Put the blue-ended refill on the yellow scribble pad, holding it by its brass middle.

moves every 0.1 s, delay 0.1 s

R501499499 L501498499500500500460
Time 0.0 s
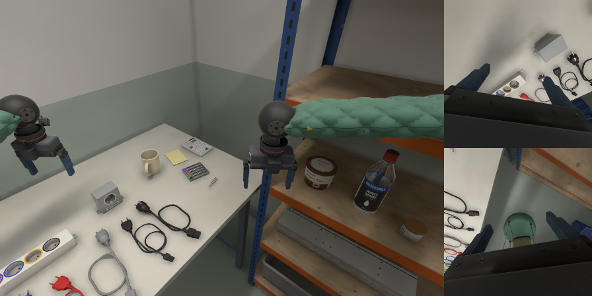C535 R534618369500600500600500498110e653544329 L366622388500600500600500498110e316586273

L507500503500502500460
L518503509500504500460
L530506516500507500460
L540507522500510500476
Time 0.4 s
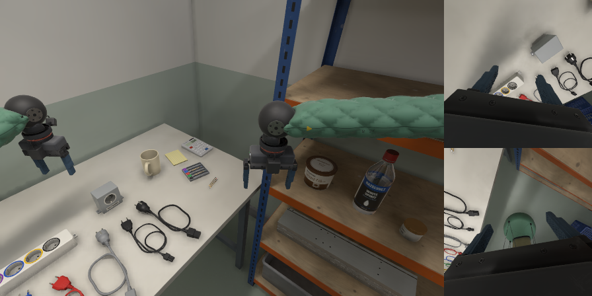C535 R534618369500600500600500498110e653544329 L373624392500600500600500492060e320590279

L544509525500511500500
L546510525501512500500
L544510524501511501500
L545510524501511501500
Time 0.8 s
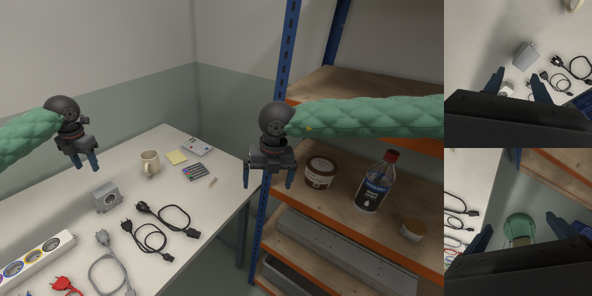C535 R534618369500600500600500498110e652544329 L391629402500600500597500476054e330600294

L545511525500512500500
L545511525500512500500
L544511524501511500500
L545512525501511500500
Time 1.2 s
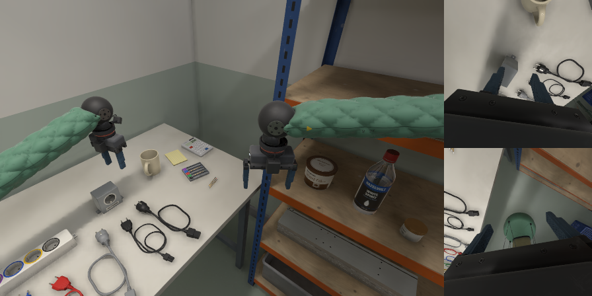C535 R534618369500600500600500498110e652544329 L409634413500600500591500460054e343606309

L544513525500511500500e537509536
L544513524500511500500e537507534
L544512524501511500500
L543513524501511500500
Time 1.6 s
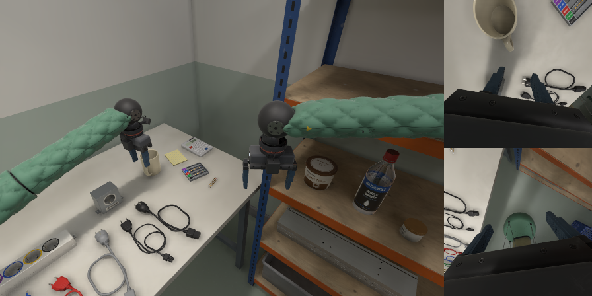C535 R533618368500600500600500498110e652544328 L428641424500600499583500445054e357609322

L543514524501511500500
L543515523501512500500
L543515524501512500500
L542516523500511500500
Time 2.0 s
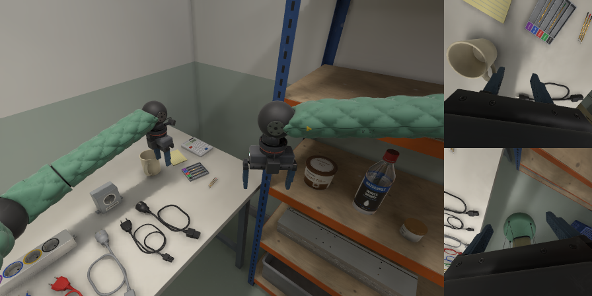C535 R533618368500600500600500498110e652544328 L446648435500600500573500431054e372611333

L542517524501511500500
L542517524501511500500
L536515520501510500500
L530513516501508500500
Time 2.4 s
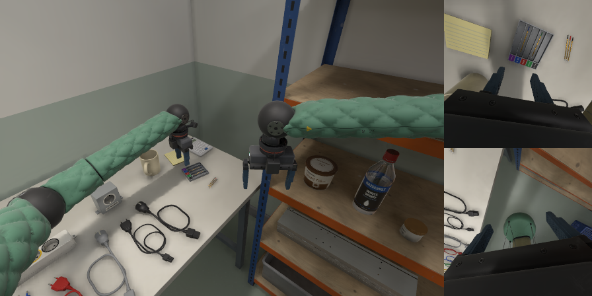C535 R533618368500600500600500498110e651544328 L463656445500600500561500421054e389612342

L521510512501506499500
L513506507501504499500
L507503504
L503500501500501500500
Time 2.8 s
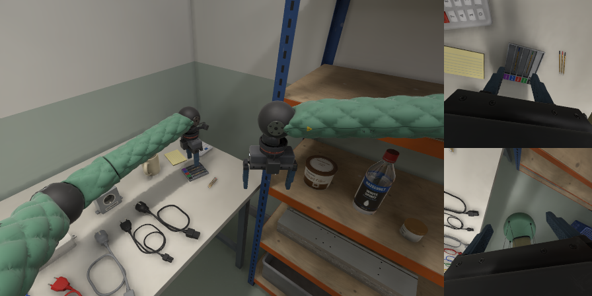C535 R533618368500600500600500498110e651544328 L470659449500600500556500417054e396612345

hold
hold
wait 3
L498497498
L497497498
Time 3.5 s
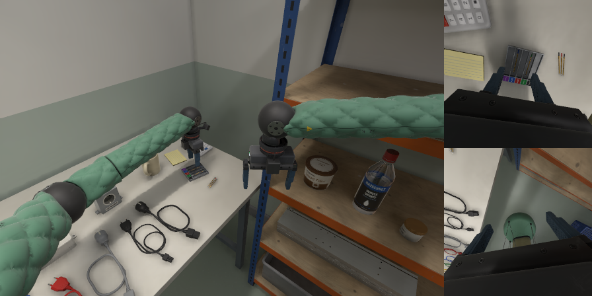C535 R533618368500600500600500498110e651544328 L470659449500600500555500417054e397612345

L498498498
hold
hold
L499503504500500500460e511496506
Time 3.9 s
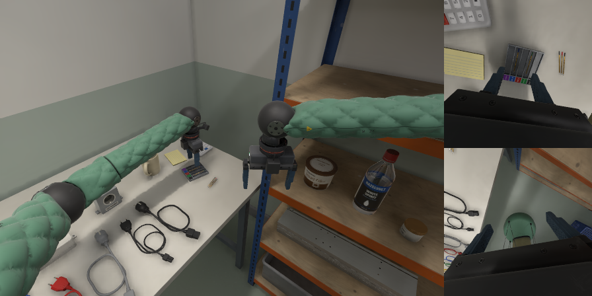C535 R533618368500600500600500498110e651544328 L470659449500600500555500417054e396612345

L499508508500500500460
L499513509500500500460
L499516507501501500465
L498515504
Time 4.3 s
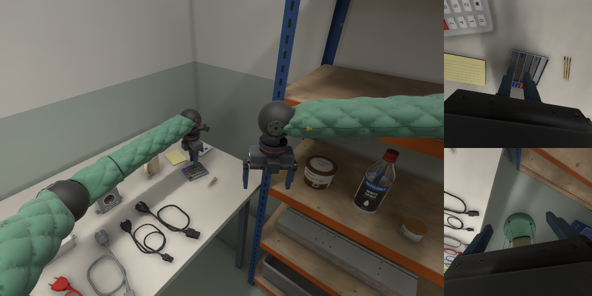C535 R533618368500600500600500498110e651544328 L469665452500600500555500416014e399612346

L499513501
L499510500
L500506499
L500504499
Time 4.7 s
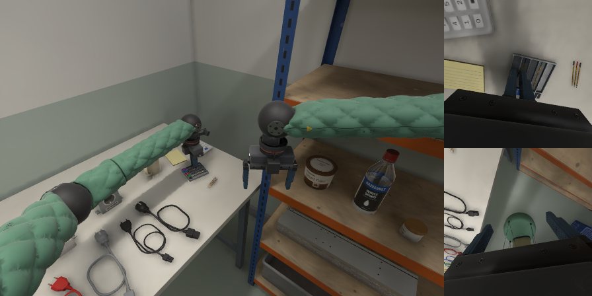C535 R533618368500600500600500498110e651544328 L469670453500600500555500416008e400614346

L500504499
L499502499
hold
hold
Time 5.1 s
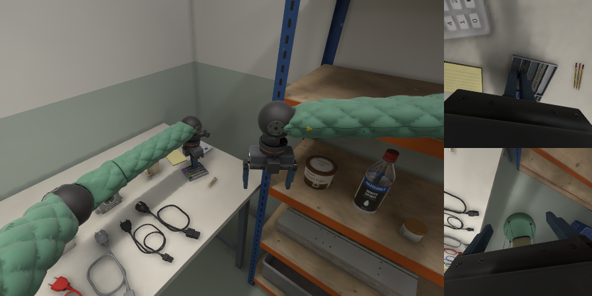C535 R533618368500600500600500498110e651544328 L469671453500600501555501416008e401614345

hold
hold
hold
L500498499
hold
L500498499
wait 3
L500498498
L500499498
L500501498
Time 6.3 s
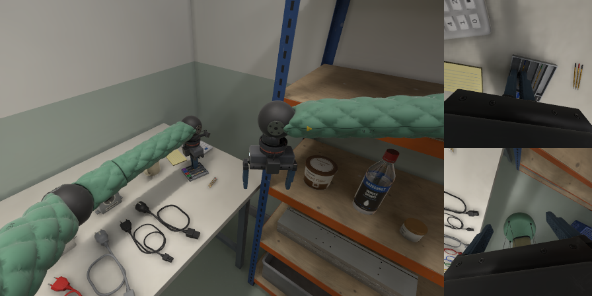C535 R533618368500600500600500498110e651544328 L470671453500600501555501416008e401614345

L498501500
L497499502
L497498502
L499497500
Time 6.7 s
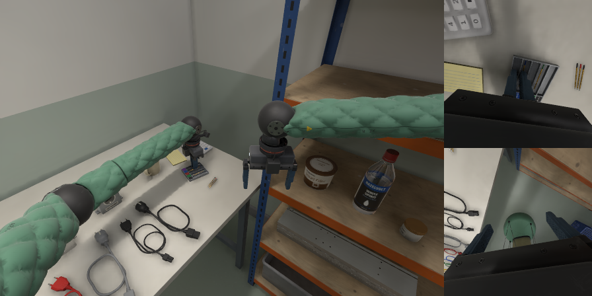C535 R533618368500600500600500498110e651544328 L469671454500600500555500416008e401614346

L501497497
L501497496
L500499496
L500501498
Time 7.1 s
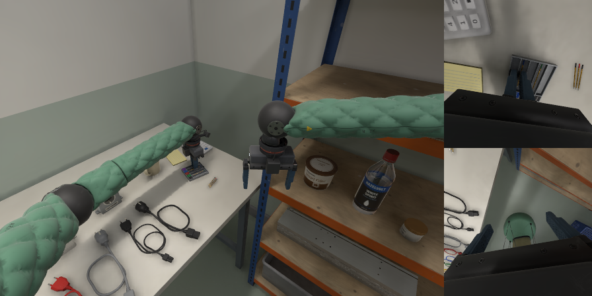C535 R533618368500600500600500498110e651544328 L470671453500600501555501416008e401614345

L499501500
L498499502
L498498502
L499497500
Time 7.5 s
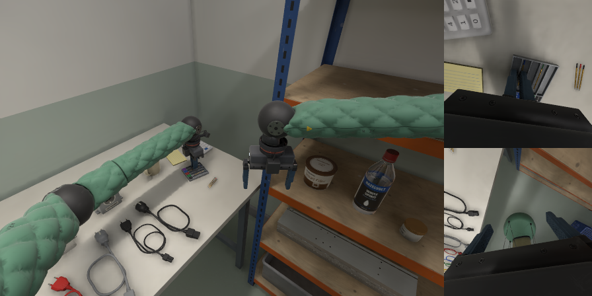C535 R533618368500600500600500498110e651544328 L469672454500600500555500416008e401614346

L500496497
L501497496
L501500497
L500501498
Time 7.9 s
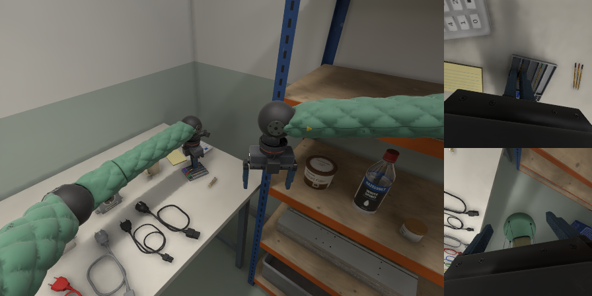C535 R533618368500600500600500498110e651544328 L470671453500600501555501416008e401614345

L499500500
L498499501
L498498500
L498497499
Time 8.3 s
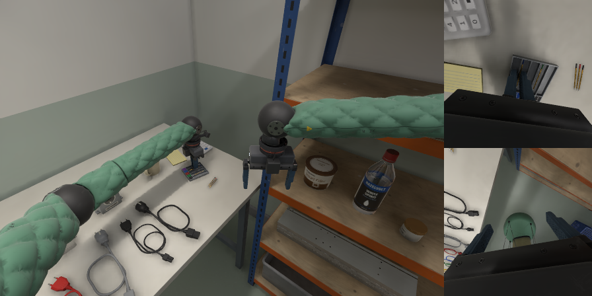C535 R533618368500600500600500498110e651544328 L470672453500600500555500416008e401614346

L500496498
L501497497
L500499497
L499501498
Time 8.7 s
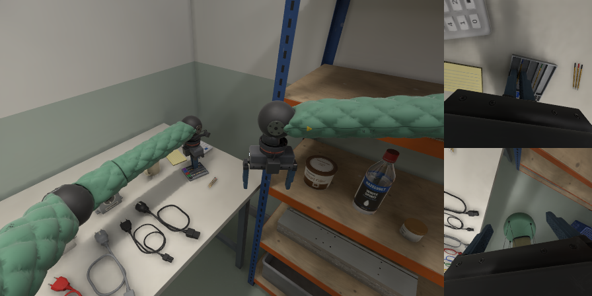C535 R533618368500600500600500498110e651544328 L470671453500600501555501416008e401615345

L499501500
L499499501
L498497501
L499496500
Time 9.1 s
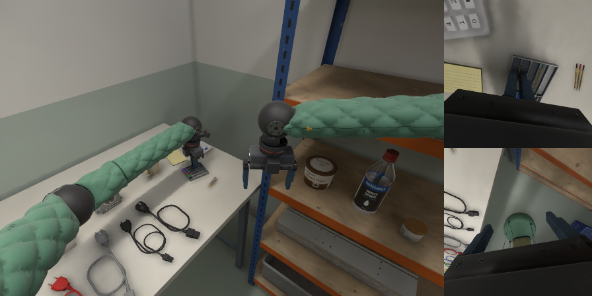C535 R533618368500600500600500498110e651544328 L469672453500600500555500416008e401614345

L500496498
L501497497
L500498497
hold
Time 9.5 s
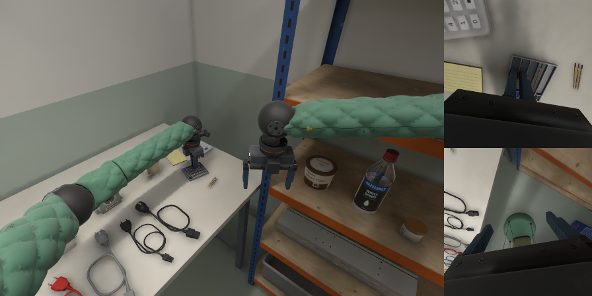C535 R533618368500600500600500498110e651544328 L470671453500600501555501416008e401615345

hold
hold
L499501499
L499503499
L499503499
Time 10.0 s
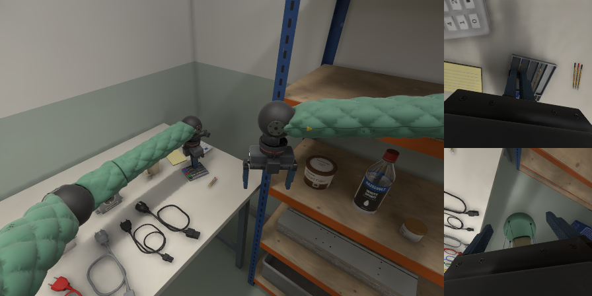C535 R533618368500600500600500498110e651544328 L470672453500600500555501416008e401615345

hold
L499500499500500500497
hold
hold
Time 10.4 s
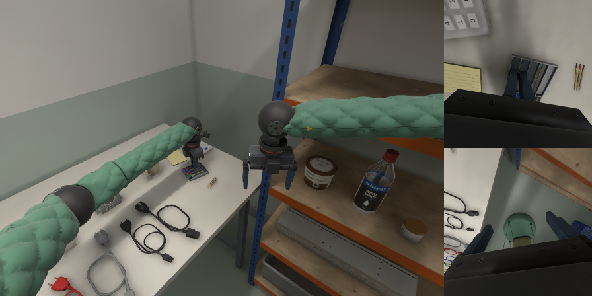C535 R533618368500600500600500498110e651544328 L470672453500600500555500416004e401615345

hold
hold
L499500499500500500507
L499500499500500501500
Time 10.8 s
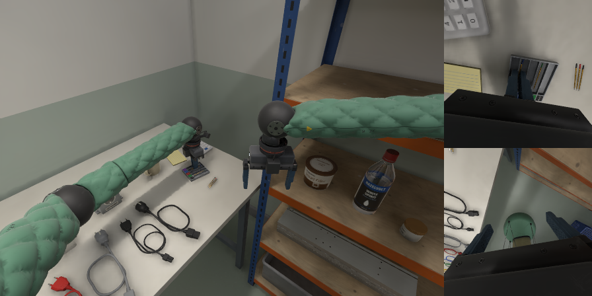C535 R533618368500600500600500498110e651544328 L470672453500600500554500416004e401615345

L499500499498499506500
L499500499496499511500
L500500500496500514500
L499500499497500513500
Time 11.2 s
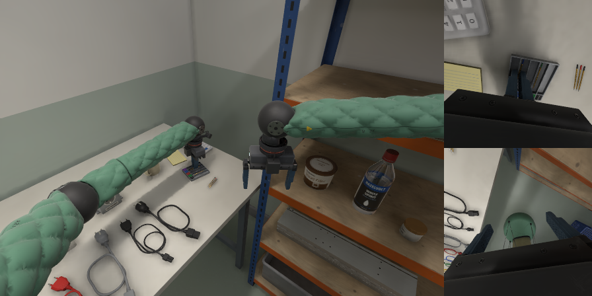C535 R533618368500600500600500498110e651544329 L470672453490599496555502417005e408612349

L499500499503500503500
L498501498509501492500
L497502498513501487500e473514485
R498497498 L497501498513501486500
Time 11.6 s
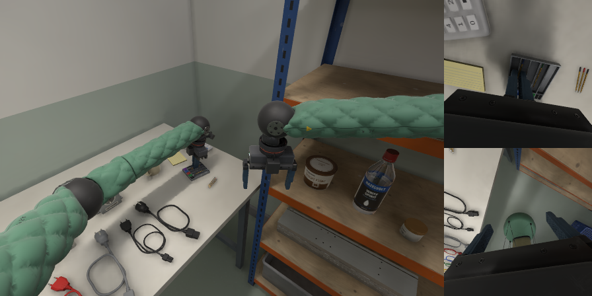C535 R533618368500600500600500498110e651544328 L469672453490599502554508416005e400614346

L499500498513502486500
L500499499512502488500
L500500499506501498500
R500499499 L500500499499499510500
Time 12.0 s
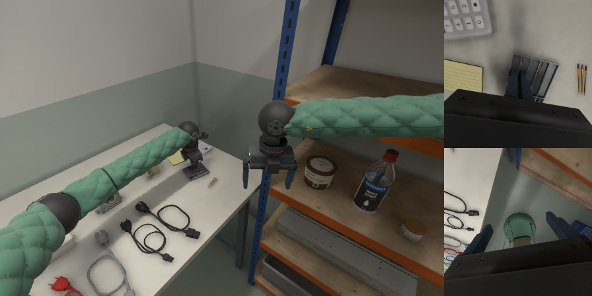C535 R533618368500600500600500498110e652544328 L470672453507598519555512417004e392618340

L501501499494497517500
L499500499493497518500
L498499499493497518500
L499498499494497516500
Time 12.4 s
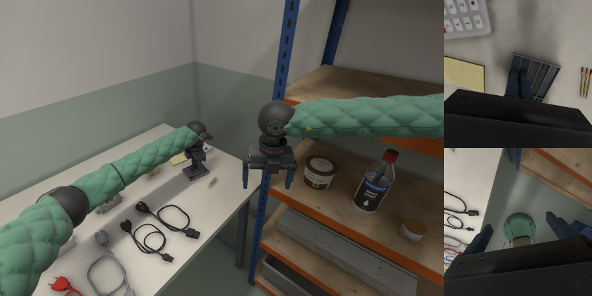C535 R533618368500600500600500498110e651544328 L469672453484598511554518418005e402613347

L500499498501499506500
L500500498509502494500
R497498498 L497500498513504487500
R498498499 L499500499513505486500
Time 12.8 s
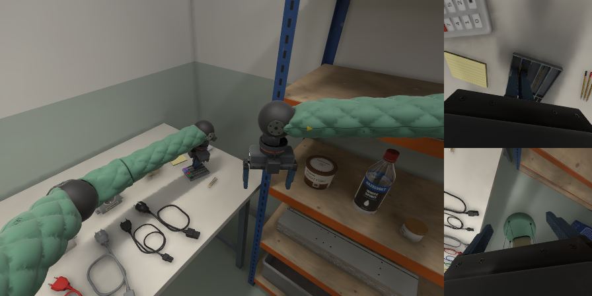C535 R533618368500600500600500498110e651544328 L469671453481597516553524419004e397614344

L500500499513505486500
L499499499511504488500
L498500499504501498500
R500499499 L499502500496497509500e521491514
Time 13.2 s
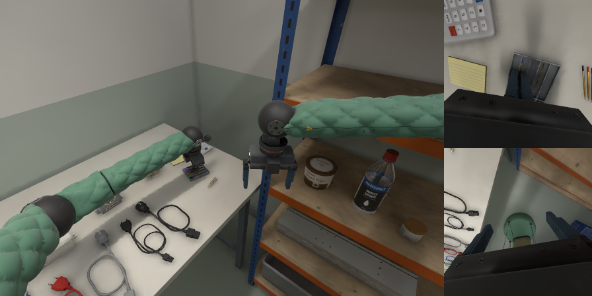C535 R533618368500600500600500498110e652544328 L470671453499595532553528420004e389619339

L502502500491495515500
L499501499490494516500
R499499499 L499500498490494516500
R499498498 L500499498492495514500
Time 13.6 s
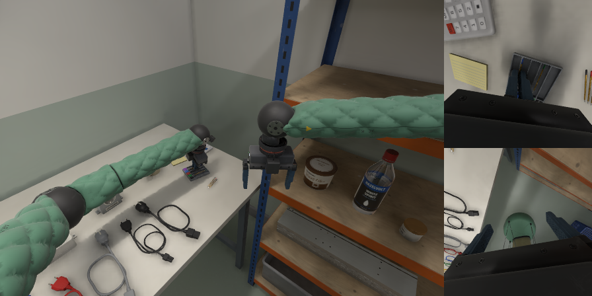C535 R533618369500600500600500498110e651544329 L469671453478596520553529420004e401613347

R499498498 L500500498499499504500
L499501499505503492500
L496501499509505486500
L498501499510505485507
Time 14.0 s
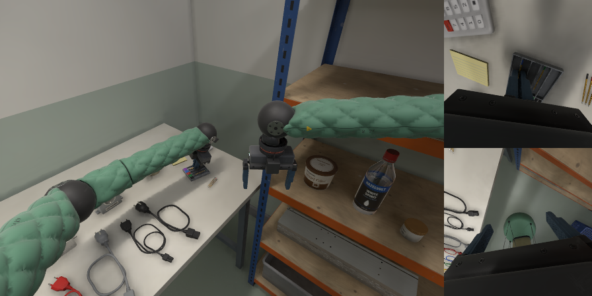C535 R533618368500600500600500498110e651544328 L470671453478595520552529420003e397614344

L500500498510505485500
L499500498509505486500
L498500499506504491500
hold
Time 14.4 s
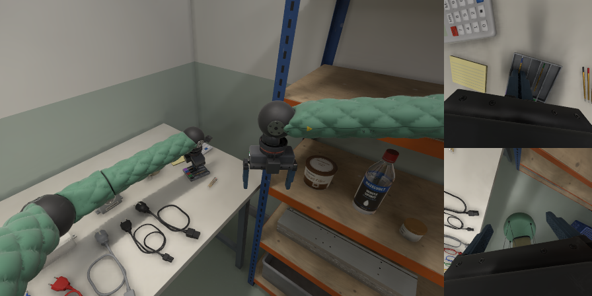C535 R533618368500600500600500498110e651544328 L470671453498594534553530420003e388619338

R500499499
L500501499
hold
L499501499
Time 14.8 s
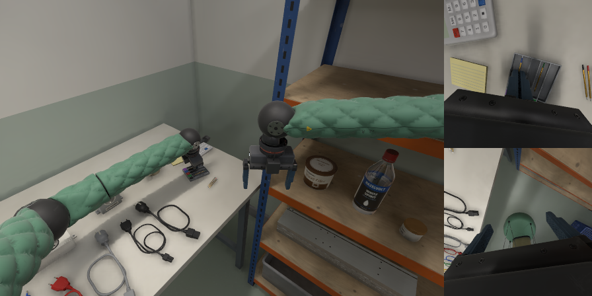C535 R533618368500600500600500498110e651544328 L470671453500594535552530420002e387619337

R499498499
hold
hold
R499499499 L499501499497498503509
L499501499495497507500
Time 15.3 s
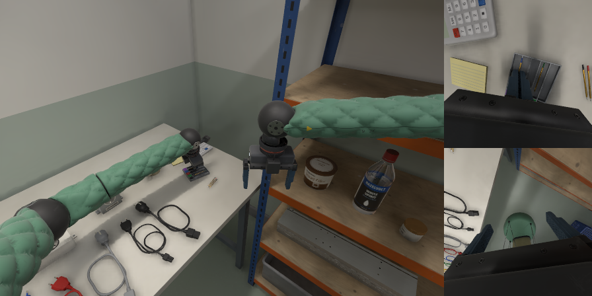C535 R533618368500600500600500498110e652544329 L470671453498594533553529420003e388619338

L499501500493497508509
L499501500491497506509
L499501499488498502509
L499500499486499497500
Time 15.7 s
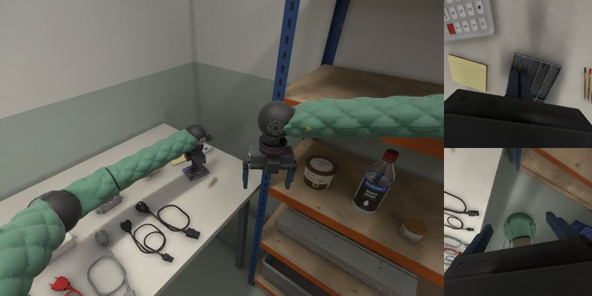C535 R533618368500600500600500498110e651544328 L470671453490597521553523419003e395616343

L499500499485500493500
L499499499486500492500
L499497499490500494500
L499495499
